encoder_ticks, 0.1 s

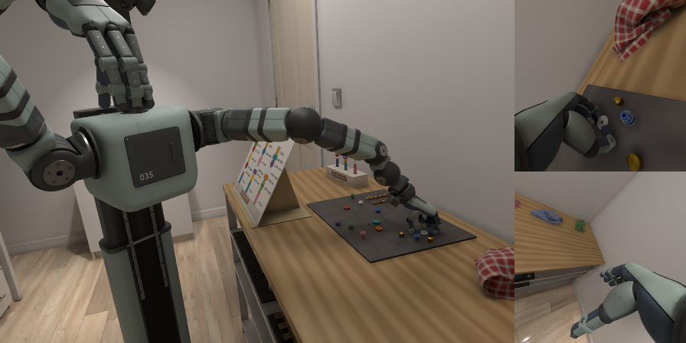R joints 159 27 53 78 75 -32 -44, 516 -221 467, 0 0 -100, 100 0 0, 81, tips 13 -10 103, 18 89 104, 3 90 105, -11 90 102. L joints 94 10 -56 65 -35 11 46, 576 521 5, 3 -6 -100, -82 -57 1, 8, tips 15 -24 90, 15 -52 91, 6 -37 58, -8 -34 51. Torso joints 730. Base. Camera 886 -377 482, -70 65 -28, 70 71 -9
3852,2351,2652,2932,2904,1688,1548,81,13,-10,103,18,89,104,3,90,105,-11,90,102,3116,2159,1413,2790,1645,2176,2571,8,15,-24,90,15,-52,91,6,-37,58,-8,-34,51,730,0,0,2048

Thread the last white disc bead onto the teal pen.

3852,2351,2652,2932,2903,1688,1548,81,13,-10,103,18,89,104,3,90,105,-11,90,102,3122,2157,1410,2793,1642,2173,2570,0,15,-27,89,16,-49,90,6,-37,57,-8,-34,51,730,0,0,2048
